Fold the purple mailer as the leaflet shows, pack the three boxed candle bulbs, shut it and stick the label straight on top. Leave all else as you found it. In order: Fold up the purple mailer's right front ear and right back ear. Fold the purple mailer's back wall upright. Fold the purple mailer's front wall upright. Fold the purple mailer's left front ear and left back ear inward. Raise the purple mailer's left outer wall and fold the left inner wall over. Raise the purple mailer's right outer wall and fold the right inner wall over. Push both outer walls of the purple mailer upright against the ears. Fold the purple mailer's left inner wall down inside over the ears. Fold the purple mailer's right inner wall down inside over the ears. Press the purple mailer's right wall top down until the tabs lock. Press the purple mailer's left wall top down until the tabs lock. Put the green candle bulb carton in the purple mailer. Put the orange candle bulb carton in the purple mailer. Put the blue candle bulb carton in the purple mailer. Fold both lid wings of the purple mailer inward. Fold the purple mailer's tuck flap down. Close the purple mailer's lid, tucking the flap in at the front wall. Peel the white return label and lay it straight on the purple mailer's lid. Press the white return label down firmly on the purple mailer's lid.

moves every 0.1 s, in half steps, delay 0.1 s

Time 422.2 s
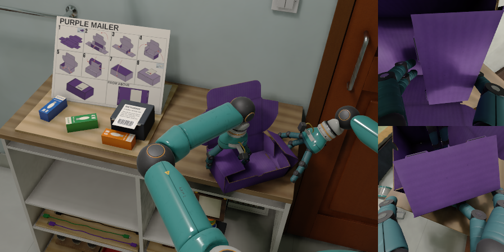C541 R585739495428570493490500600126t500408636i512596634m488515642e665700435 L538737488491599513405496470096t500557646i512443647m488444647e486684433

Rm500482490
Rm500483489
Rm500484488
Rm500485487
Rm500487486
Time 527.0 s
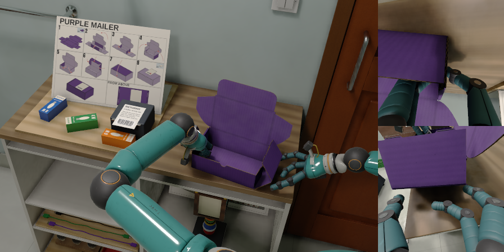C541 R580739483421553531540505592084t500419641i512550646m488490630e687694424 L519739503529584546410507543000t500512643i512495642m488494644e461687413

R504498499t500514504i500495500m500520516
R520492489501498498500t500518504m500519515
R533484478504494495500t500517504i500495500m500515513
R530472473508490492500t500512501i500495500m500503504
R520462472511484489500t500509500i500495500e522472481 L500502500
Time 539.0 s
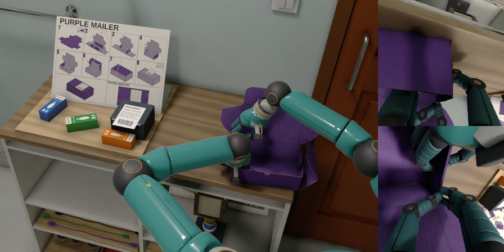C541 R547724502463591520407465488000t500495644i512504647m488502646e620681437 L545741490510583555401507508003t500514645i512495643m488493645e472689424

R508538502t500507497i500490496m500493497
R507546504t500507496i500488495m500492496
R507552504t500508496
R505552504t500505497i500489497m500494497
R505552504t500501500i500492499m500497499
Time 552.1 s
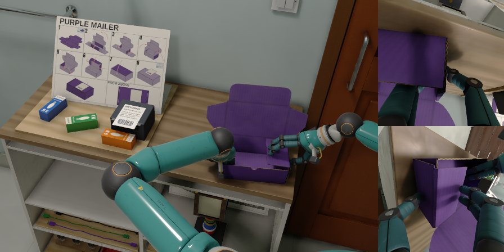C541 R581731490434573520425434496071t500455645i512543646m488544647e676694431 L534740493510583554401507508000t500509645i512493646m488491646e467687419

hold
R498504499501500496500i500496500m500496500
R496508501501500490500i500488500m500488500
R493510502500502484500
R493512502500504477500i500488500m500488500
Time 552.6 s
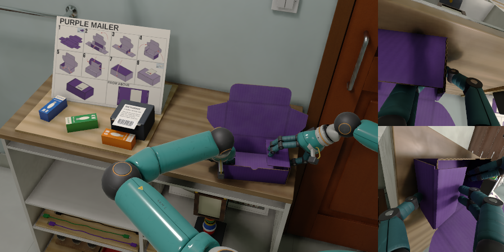C541 R581732490437575520423437496068t500455645i512540646m488540647e675693432 L534740493510583554401507508000t500509645i512493646m488491646e467687419

R495512503501504475500i500488500m500488500
R495510503499506475500i500488500m500488500
R498510501498506477500t500507500i500499500m500498499
R500510500500504479500e470476510
R502510501501504480500t500510499i500499499m500499499
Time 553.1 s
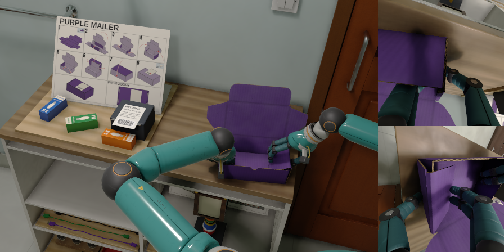C541 R580735491456587522411455500051t500456645i512524647m488524647e667688435 L534740493510583554401507508000t500509645i512492646m488491646e467687419

R502508501500504479500
R501506502499504481500t500506499i500495499
R502508501498504483500t500505500i500495500m500496500
R502508501500504484500t500505500i500495500m500496500
R502508501501502482500t500505500i500495500m500495500
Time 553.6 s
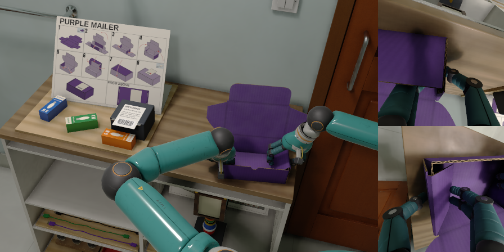C541 R581737491473593523404471503040t500466645i512524646m488523646e659683437 L534740493510583554401507508000t500509645i512492646m488491646e467687419

R504506501500502484500t500506499i500494499m500495499
R502504501500504485500t500507499i500493499m500494499
Rt500508499i500493499m500494499
R500502500t500508499i500493499m500494499
Rt500509498i500493498m500494498
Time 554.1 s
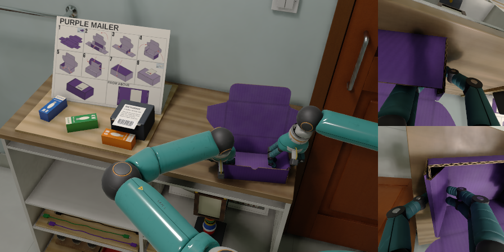C541 R581739491486596524401484506026t500473644i512517645m488516645e653681438 L534740493510583554401507508000t500509645i512492646m488491646e467687419

Rt500509498i500493498m500494499
Rt500510497i500493498m500493498
Rt500510497i500494499m500494499
Rt500510497i500495499m500494499
Rt500507499i500498501m500497500
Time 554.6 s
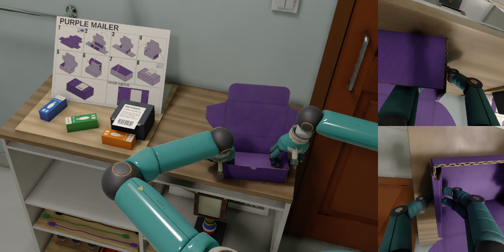C541 R582739491486596524401484506012t500479643i512509644m488508644e654681438 L534740493510583554400506508000t500510645i512493646m488492646e467687419

R496498499t500504500m500500501
Rt500501500i500502501m500503501
Rt500500501i500503501m500504501
Rt500499500i500504501m500503501
Rm500503501
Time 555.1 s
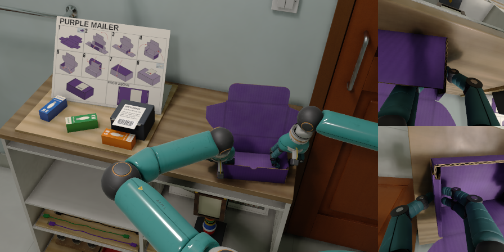C541 R582739491486596524401484506013t500478645i512509645m488508645e654681438 L534740493510583554400506508000t500510645i512493646m488491646e467687419

Rt500500499
Rt500501500
Rt500501500i500501501m500501501
Rt500501500m500501501
Rt500501500
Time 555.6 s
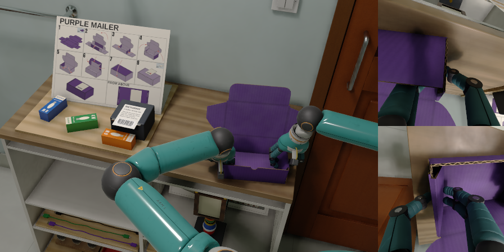C541 R582738491486596524402484506020t500475645i512512646m488511646e654681438 L534740493510583554401507508000t500510645i512493646m488491646e467687419

hold
Rt500501500
R502502501500500494500t500509497i500494497m500495497
R503504503499500487500t500520493i500486494m500487494
R503504503500502484500t500528488i500479490m500480491 Lt500480489i500517491m500517491
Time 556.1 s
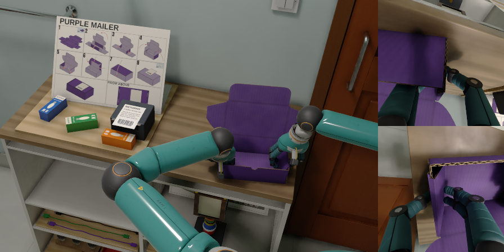C541 R582739491487596523401485506020t500475645i512513646m488511646e653681438 L534740493510583554401507508000t500510645i512493646m488491646e467687419

R502504501502502484500
R499502498503502488500t500521490i500487494m500486494
R502502499503502490500t500522489i500487494
R504502499505502491500t500523489i500486494m500485493
R504502499504502493500t500524488i500485493
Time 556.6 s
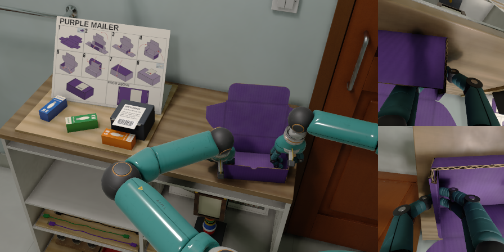C541 R583740492500597525400498508001t500485643i512503643m488502643e648680439 L534740493510583554401506508000t500510645i512493646m488492646e467687419

R504500499504502495500m500484492
R504500499
R504502499i500484492m500483491
hold
hold
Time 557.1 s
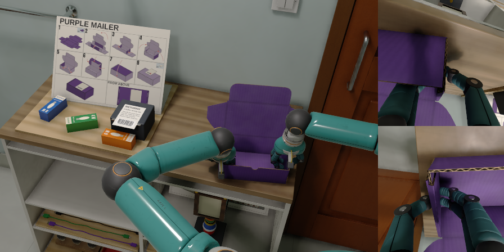C541 R584740491504596527400501509000t500486643i512503643m488503644e647679439 L535740493510583554401507508000t500509645i512493646m488491646e467687420

R504500501502500501500
R504502499512500501500t500519491i500487494m500487493e513490497
R507504498523498500500t500515493i500490496m500489495
R505506495529498502500t500512495i500492497m500491496
R505508495528498504500t500511496i500494498m500492497
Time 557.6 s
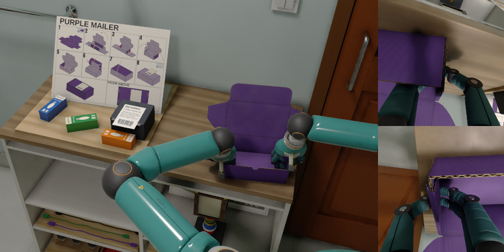C541 R584740491503593535400500508001t500485643i512503643m488503644e650677438 L535739493510583555401507508000t500509645i512492646m488491646e467686420

R505506495526496503500t500509496i500494498
R504506495522496502500t500508497i500494498m500492496
R503506497514498502500t500506498i500494498
R502504499m500492496
Rt500505498
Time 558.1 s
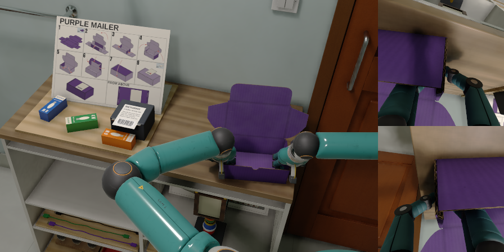C541 R585740491499584554400495505001t500486643i512505645m488504645e656678437 L535740493510583554401507508000t500509645i512492646m488491646e467686420

Ri500494498
Lt500485493i500514493m500514493
Rt500505498 Lt500495498i500505498m500505498
Lt500501500i500499500m500499500
Lt500502500i500498500m500498500
Rt500504499 Lt500503500i500497500m500497500
Lt500504500i500497500m500497500
Lt500505500i500495499m500496499
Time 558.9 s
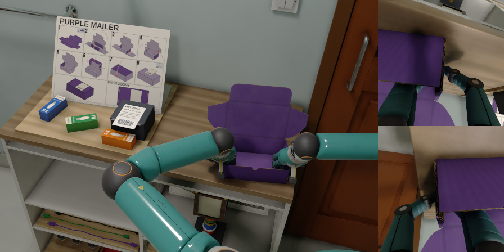C541 R585740491499584555400495505002t500485644i512505645m488504645e656678437 L534740493510583554401507508007t500512645i512488647m488487647e467686419

Rt500506498i500493498m500491496 Li500495499
Lt500503500i500497500m500497500
hold
L500494500m500500501
L501468498
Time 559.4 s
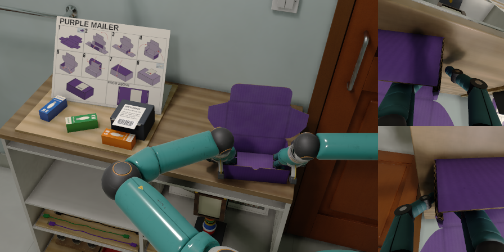C541 R585740491499584555400495505001t500485644i512504645m488504645e656678437 L534740493510583554401507508016t500517645i512483646m488483646e467686419

L501438496m500501500
L502422494
L504424495499502498500
L516438500491504489500
L531452507481508478500
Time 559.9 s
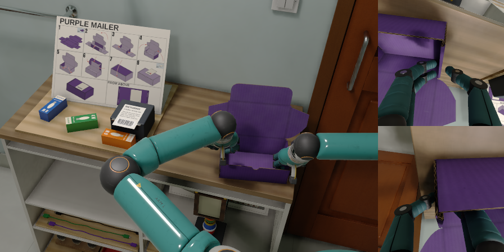C541 R585740491499584555400495505001t500485644i512504645m488504645e656678437 L535723492512584553401508509016t500517645i512484646m488484647e466681418

L541466509476510473500
L542476512476510473500
L545484510476510473500
L547488509478510473500
L552496508478512473500
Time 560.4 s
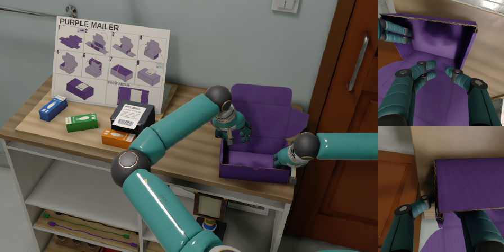C541 R585740491499584555400495505001t500485644i512504645m488504645e656678437 L546716494536587533407534513016t500517645i512484646m488484647e472680423

L558502510476512473500e540516530
L562510509476510473500
L566512508478510473500
L567516506476510475500
L566516508478510475500
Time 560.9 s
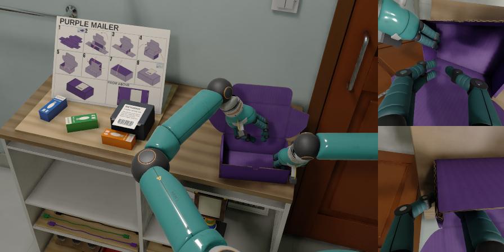C541 R585740491499584555400495505001t500485644i512504645m488504645e656678437 L563717495559580509420558512016t500517645i512484646m488484647e483686431

L569520506481508478500
L567524506486506482500
L559526504492504490500
L547526503
L527518501
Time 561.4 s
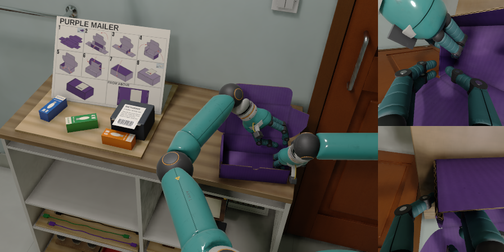C541 R585740491499584554400495505001t500485644i512504645m488504645e656678437 L580722496571570495430571508016t500517645i512484646m488484647e498695437

hold
hold
hold
hold
L500512500e494498498
L500522500
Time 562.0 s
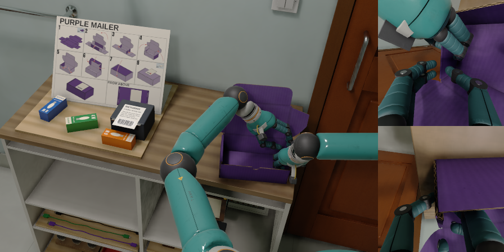C541 R585740491499584555400495505001t500485644i512504645m488504645e656678437 L583724496571570495430571508016t500517645i512484646m488484647e500696438

L499524502
L499518502
L498518501
L496516501
L496520501i500502500
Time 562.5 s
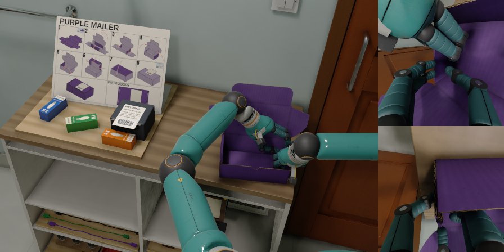C541 R585740491499584555400495505001t500485644i512504645m488503645e656678437 L582729497571570495431572508018t500517645i512482647m488482647e499697438

Rt500506498i500493496m500491495 L498524501m500503500
Li500505499m500505499
Li500507499
Li500509498m500508498
L498520499i500510498m500509498
Li500511497m500510497
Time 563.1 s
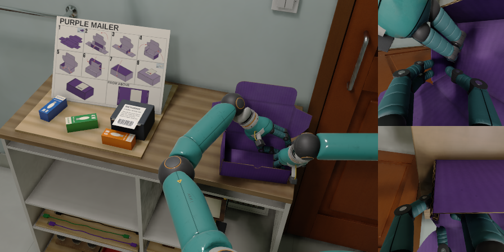C541 R585740491499584555400495505002t500484644i512504645m488503645e656678437 L582729497572569496432572508021t500517645i512478648m488479648e499699438

L498518499i500512497m500511497
L498512501i500513497m500512497
L496502501i500513497m500512497
L498492499i500512497m500511497
L498484499i500511497m500510497
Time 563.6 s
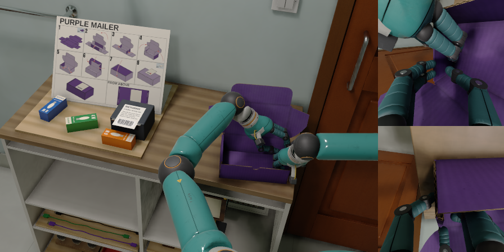C541 R585740491499584555400495505002t500485644i512504645m488503645e656678437 L582728497572569495431572508016t500517645i512484647m488484647e499698438

L498488501499500502500
Li500498501m500497501
Li500493502m500493502
L500498500i500492502
Lm500495501
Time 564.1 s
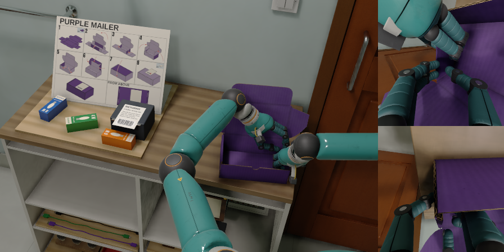C541 R585740491499584554400495505001t500485644i512504645m488503645e656678437 L582726497571570495430571508012t500517645i512488646m488488646e499697438

L500500500
L508492500504500495500t500496500i500504500m500504500
L522476502512502485500
L526470503515502481500
L518482501t500496500i500505500m500504500
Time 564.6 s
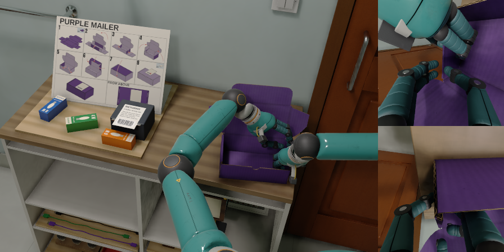C541 R585740491499584554400495505001t500485644i512504645m488503645e656678437 L585723497576565498435575512009t500514645i512488646m488488646e498697438

L508494500t500496500i500504500m500504500
Li500504500m500504500
Lt500496500i500505500m500504500
L500500500t500496500m500504500
Lt500496500
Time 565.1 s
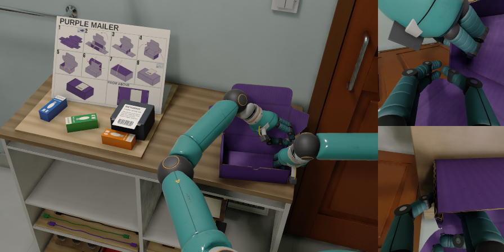C541 R585740491499584554400495505001t500485644i512504645m488503645e656678437 L586721497577563500437577514000t500509645i512494647m488493646e498698437

Lt500497499i500503499m500503499
Lt500488494i500510495m500510495
L500504500t500478487i500518490m500518491
L502510501t500476485i500520489m500519490
L502516501t500484490i500514493m500513493
L500518500t500491495i500508497m500507497
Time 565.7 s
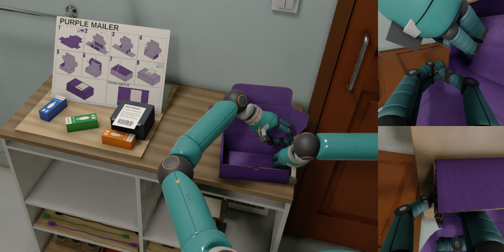C541 R585740491499584555400495505001t500485644i512504645m488503645e656678437 L586722497577563500437577514000t500502643i512499645m488499645e498698437

L498518501t500498498i500503499m500502499
L498518501t500503501i500499501m500498501
L498518501m500498501e496502499
L498522501t500503501i500499500
L498526501t500494496i500508495m500508496
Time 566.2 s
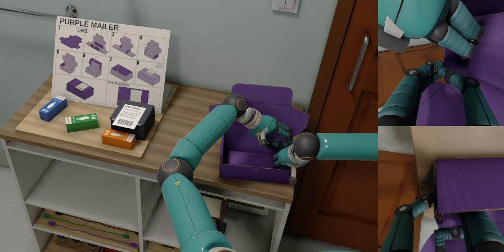C541 R585740491499584555400495505001t500485644i512504645m488503645e656678437 L586725497578563500438577514000t500502642i512496646m488496646e498700437

L498530501t500486490i500517490m500517490
L498526499t500482488i500523487m500522487
L498524499i500524487
hold
Lm500521489
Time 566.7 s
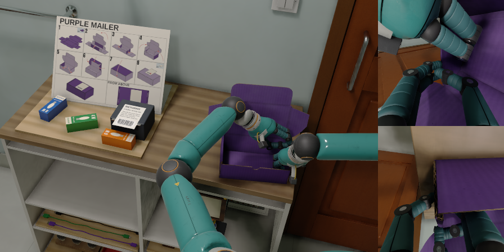C541 R585740491499584555400495505002t500485644i512504645m488503645e656678437 L586727497578562500439578514000t500496639i512495646m488496645e497701437

hold
L496520501t500485490i500524487
L494518500m500521488
L491520502
L489528501
L489534501
L489538501t500487491i500523488m500520489
Rt500505499i500493497m500490495 L489544501t500493495i500518492m500515493
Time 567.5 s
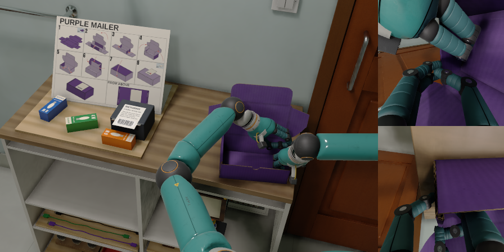C541 R585740491499584555400495505002t500485644i512504645m488503645e656678437 L586727497579561500439578515000t500495639i512494646m488496645e497702437

L489548503t500499499i500514495m500511496
L489550503t500491493i500522490m500518491
Lt500487491i500526487m500523488
Lt500491494i500524489m500521490
Lt500492495m500520490
hold
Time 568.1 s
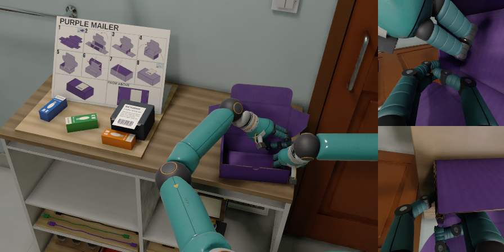C541 R585740491499584555400495505002t500484644i512504645m488503645e656678437 L585728497580560500440579515000t500494639i512491647m488494646e497703437

Rm500491495
Rt500504499i500494498m500491496
Rm500492496
hold
Ri500495497
Rt500504499
hold
L491550502
hold
L489554501
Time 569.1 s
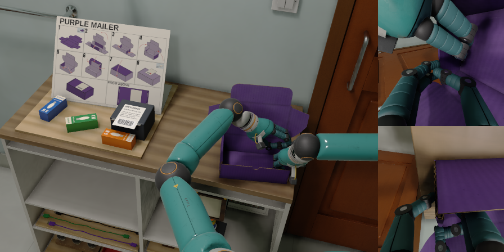C541 R585740490499584555400495505002t500484645i512504645m488504645e656678437 L585728497580560500440579515000t500494639i512491647m488494646e497703437

L489556501
L489556501i500524489
hold
hold
hold
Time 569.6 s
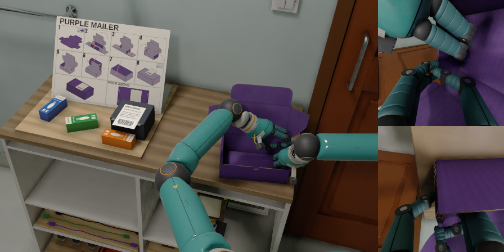C541 R585740490499584555400495505002t500484645i512504645m488504645e656678437 L585728497580560500441579515000t500493638i512490647m488493646e496703436

Rt500508497i500492496m500489494
R501504502t500511496i500490495m500487493 Lt500497498i500520492m500517493
R501506502t500512496i500488495m500486493 Lt500503502i500516495m500512496
R501510502t500511496 Lt500509504i500511497m500506498
R501514502 Lt500509505i500511497
R501516502e496498501
R501520502
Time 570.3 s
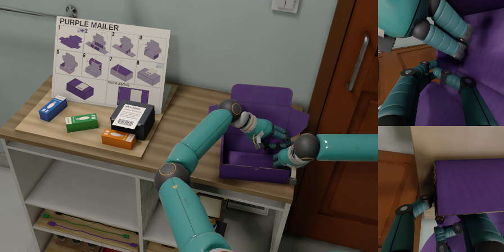C541 R585740491499583555400495505001t500485645i512503645m488503645e656679437 L584728497580560500441579515000t500494638i512487649m488490648e496703436

R501522502
hold
hold
L496550501
L491550502
hold
